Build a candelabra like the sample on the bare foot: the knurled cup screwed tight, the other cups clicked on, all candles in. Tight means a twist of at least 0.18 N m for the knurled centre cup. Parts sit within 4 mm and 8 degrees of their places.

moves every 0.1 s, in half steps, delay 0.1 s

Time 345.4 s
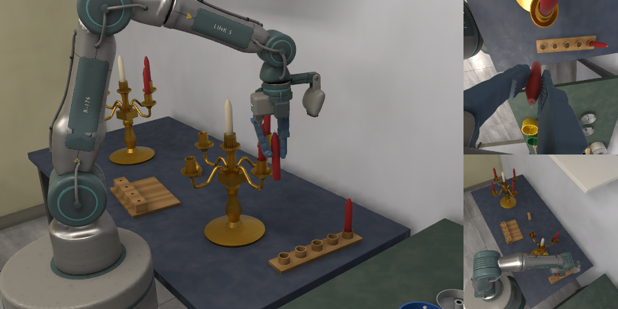C523 R520627554502600500598498518019e434533531

R394420488498500502500
R393424505
R392430521
R395440541
R399450561500500502500
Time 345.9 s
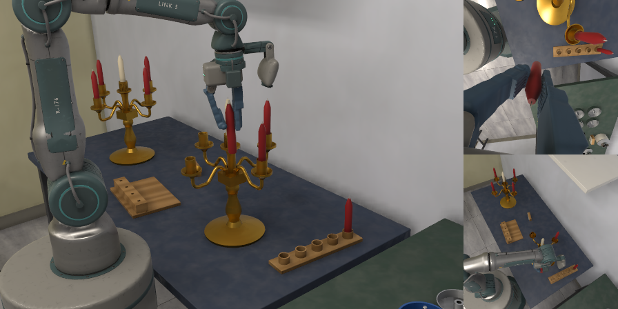C523 R494608555502600498598498518019e407529523

R410464581
R421476597
R437490610
R448500618
R463510625
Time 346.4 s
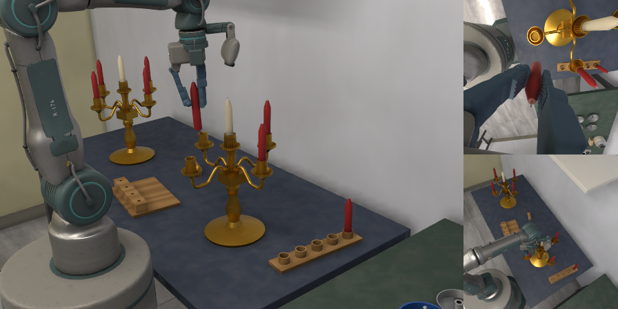C523 R474602577502600497598498518019e400530517

R472518627502500500500
R481528627
R487534624
R495540617
R501544606
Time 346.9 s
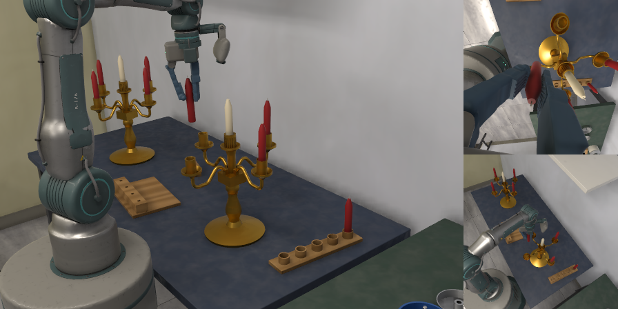C523 R469609609502600496598499518019e413530531

R504548586
R504548566
R503544541
R502538523
R501522508
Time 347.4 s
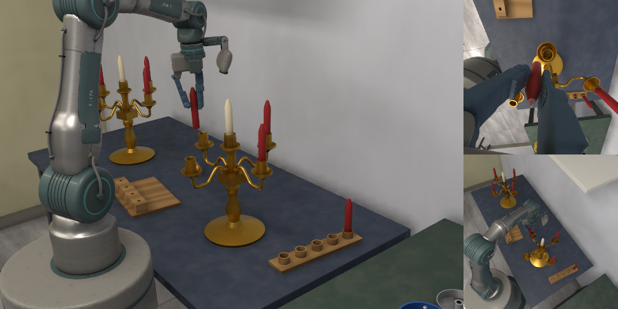C523 R469620626502600497598499518019e422533547

hold
R500498498
hold
hold
hold
hold
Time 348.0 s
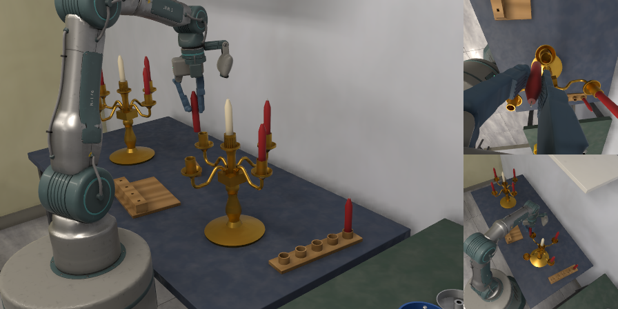C523 R470623627502600498598498518019e422533549

hold
R499498496
R501498494
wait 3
R504500509
R511502518
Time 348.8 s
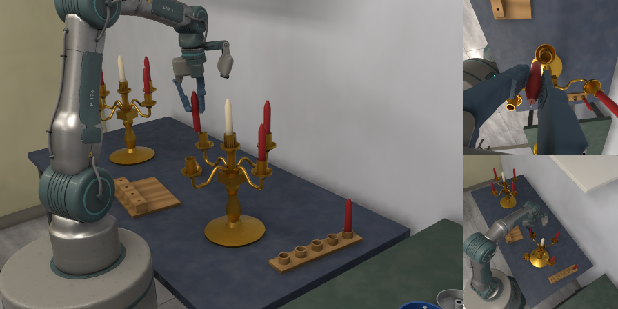C523 R470623627502600498598498518019e422533548

R514504523
R514506521
R508508514500500498500
R505510507
hold
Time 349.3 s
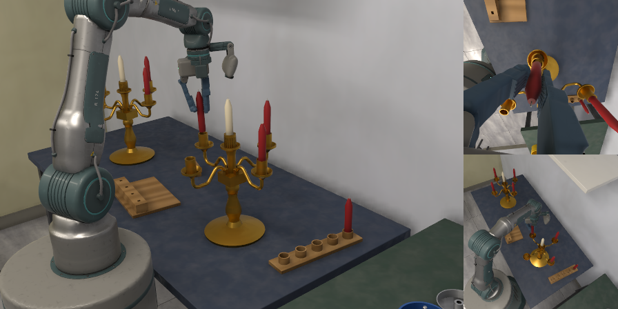C523 R473625632502600497598498518019e425535554

hold
hold
R499498496
R499502496
R500506498
R500510498
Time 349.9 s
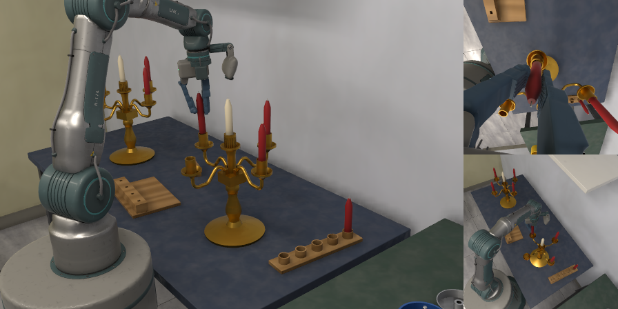C523 R473626632503600497598498518019e426536554

R500510498
R499510496
R499510496
R499510496
R500510498
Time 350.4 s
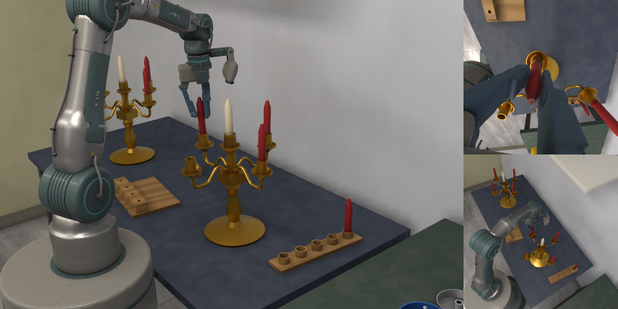C523 R473629632503600497598498518019e426536555

R500510498
R499510496
R499508496
hold
R500496498
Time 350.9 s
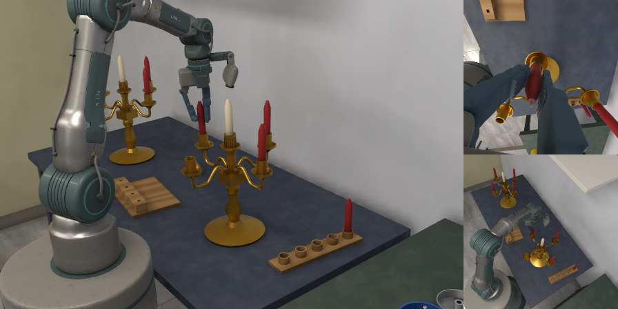C523 R473632632503600497598498518019e426536555

hold
hold
R499498496
hold
hold
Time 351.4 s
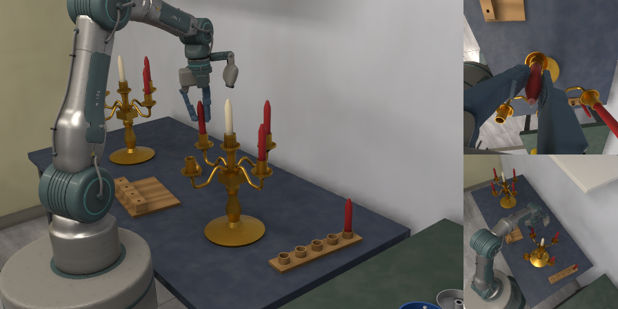C523 R473632632503600497598498518019e426536555

R498498498500500500512
hold
hold
R500498498
hold
hold
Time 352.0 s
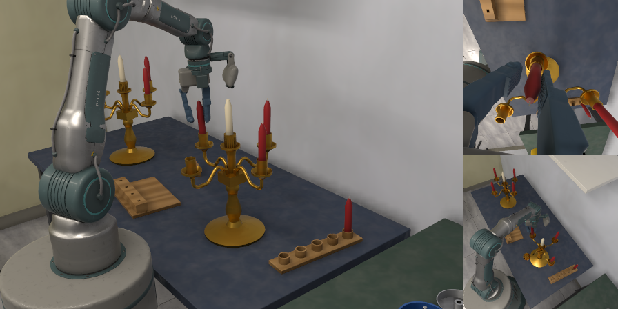C523 R473632632503600497598498518031e426536555

hold
R503478496
R505460497
R502448498
R500448498
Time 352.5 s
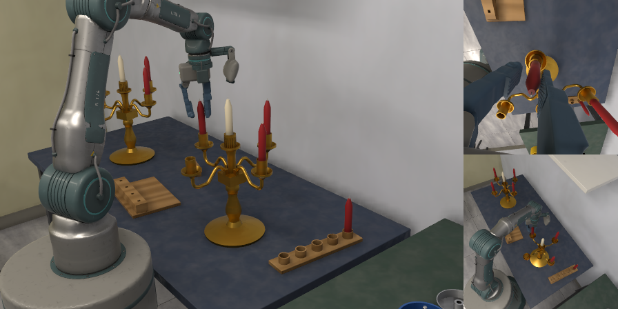C523 R474627632503600497598498518031e426536555

R500446498
R501446496
R502442498
R510436500498498502500
R538432503496484501500
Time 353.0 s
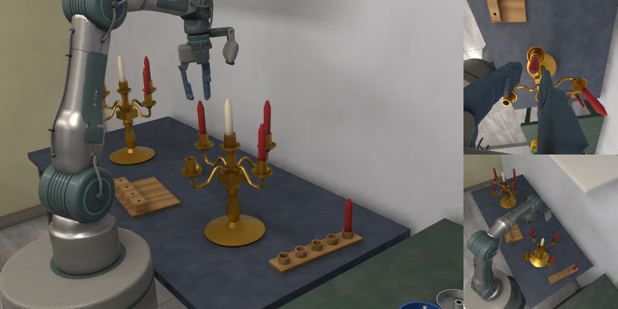C523 R474613632503600497598498518031e425535552

R571434503494470499500
R601450498493454496500
R617472491491444495500
R626494479490438494500
R627506469490434493500
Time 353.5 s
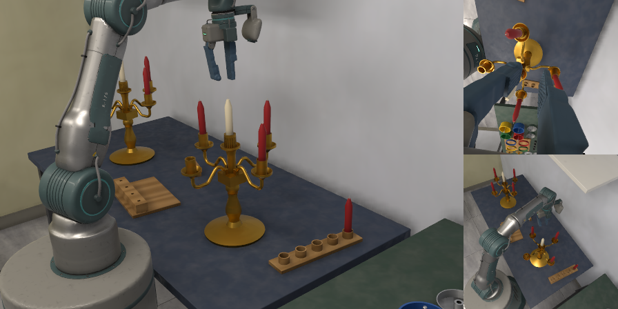C523 R496601632506600493586499551031e434539559

R620516457489432491500
R614524453491430489500
R604534448492430488500
R598540445493430487500
R590544440495430487500
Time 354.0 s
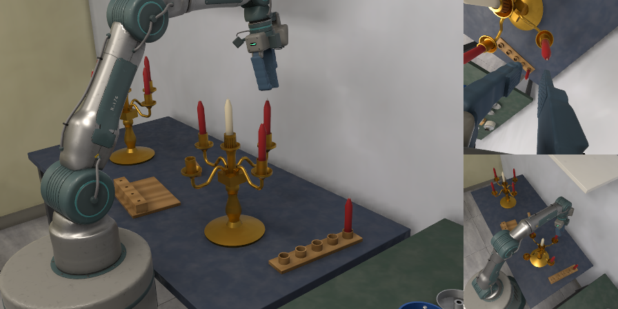C523 R523606623516598492548499588031e445544561

R583548437497430486500
R576554435498430486500
R570558435500430486500
R564562436502432486500
R556564436504434486500
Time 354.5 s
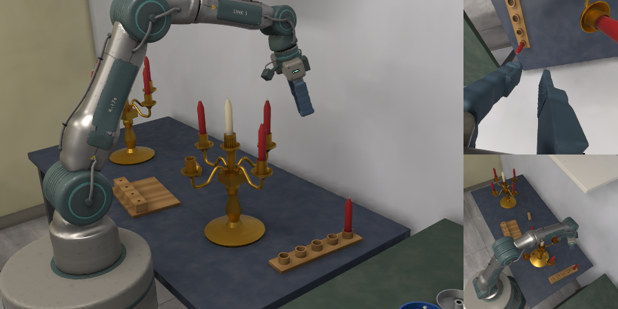C523 R544620608528596504488499599031e448542552

R548566438503438486500
R541566441504442489505
R534566445504446491500
R531568448505450492500
R526570450506450492500
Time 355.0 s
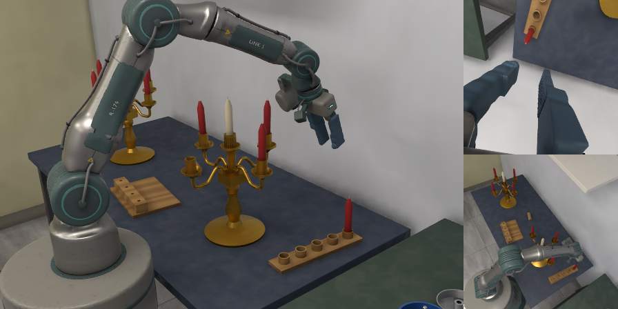C523 R557638592529592526435499576036e455543543

R522574452505452494500
R519578456505454493500
R517582462505456494500
R513578473506462494500
R510572485505470497500
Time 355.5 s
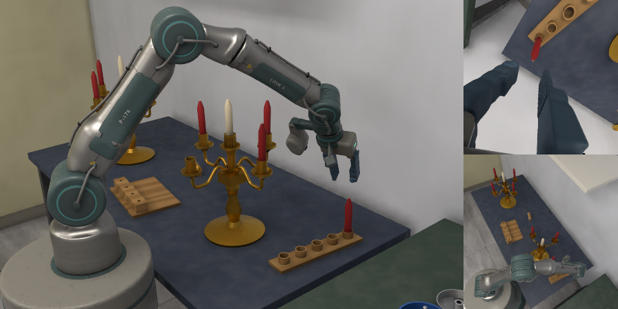C523 R563659581520589541410500544036e468550537

R505558498502482499500
R504542505500492500500
R499520504499498498500
hold
hold
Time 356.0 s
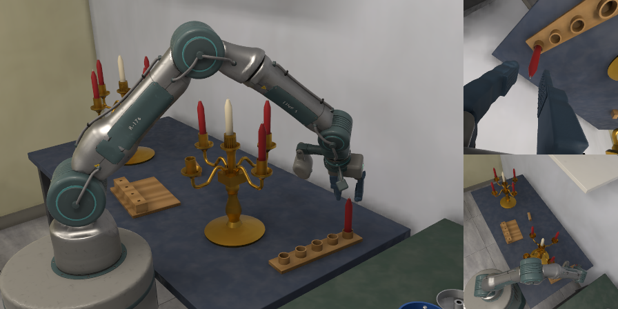C523 R565671580516588544406500534036e478558537

hold
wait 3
R497496503
hold
hold
hold
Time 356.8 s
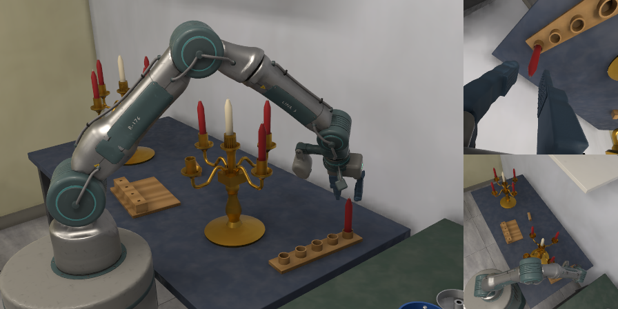C523 R565670581516588544406500534036e478558537

R501518510
R508538523
R513558531
R514562535
R513562531
R511556530
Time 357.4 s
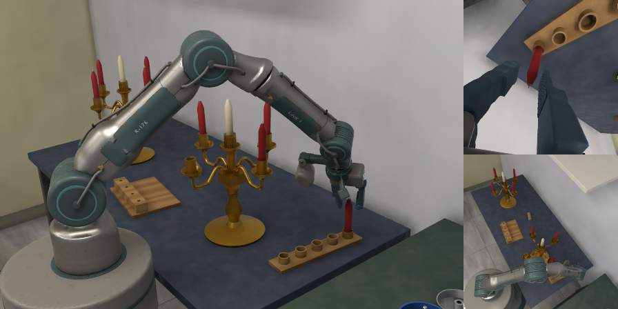C523 R567681586515588544406500534036e484565541

R510542522
R508530516
R505514507
R501502502
hold
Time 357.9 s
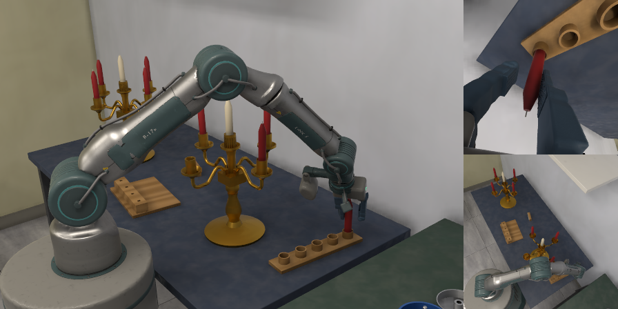C523 R570691591516588544406500534036e489573544

R499496498500500500464
hold
hold
hold
hold
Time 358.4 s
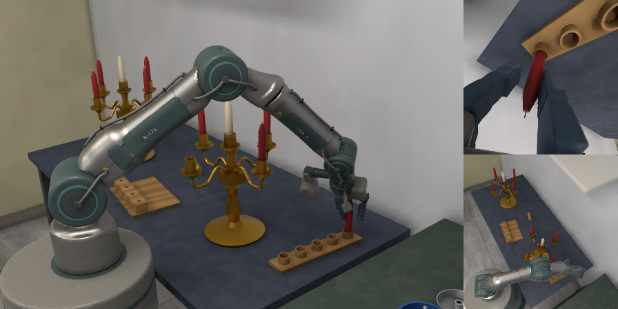C523 R571692591515588544406500534022e489573544

hold
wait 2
R496478501
R496460501
R496450499
R497456499
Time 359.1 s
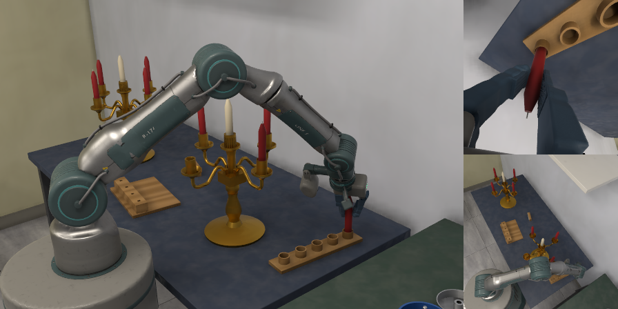C523 R571688591516588544406500534019e488571544

R498472501
hold
hold
hold
R488478483
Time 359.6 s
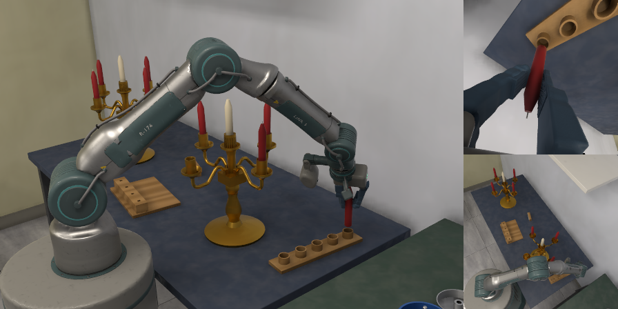C523 R570683591515588544406500534019e486568544

R477460464
R455446439
R437446424
R421446415500500500500
R409444417
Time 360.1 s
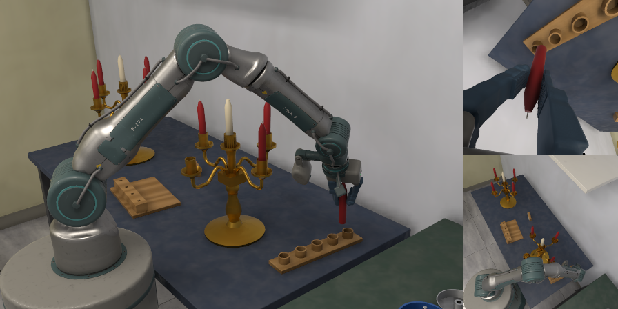C523 R563674581516588544406500534019e478558537

R399442425
R394440435
R390438448
R386436460
R383432474
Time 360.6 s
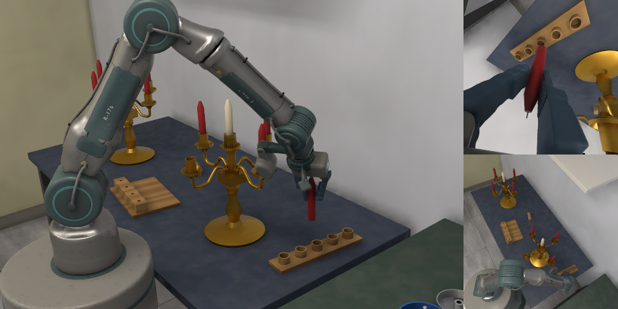C523 R539659563517588545406501534019e455541528

R380430485
R381430500
R383430512501498502500
R384430526
R387428540
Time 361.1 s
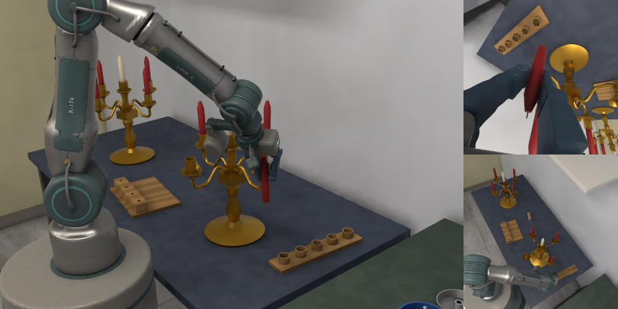C523 R510642560517588545406501534019e421530525

R391430551
R396434560
R404440570
R411448573503498501500
R426460573
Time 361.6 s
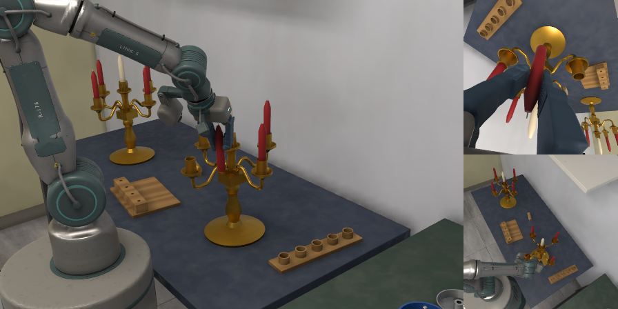C523 R483626573517588544406501534019e389531518

R440474565
R459490552
R473504539
R486506522
R494502508502500499500
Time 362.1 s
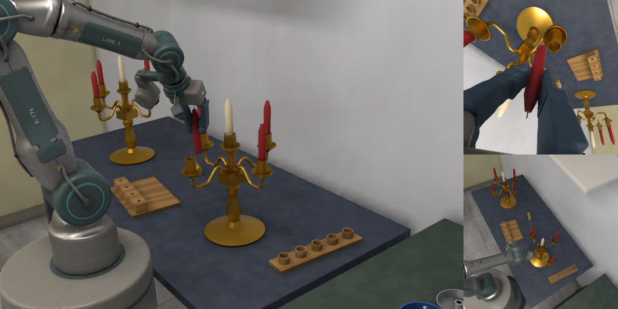C523 R470621587516588544406501534019e385533508

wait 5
R499498498
hold
hold
R499498498
hold
hold
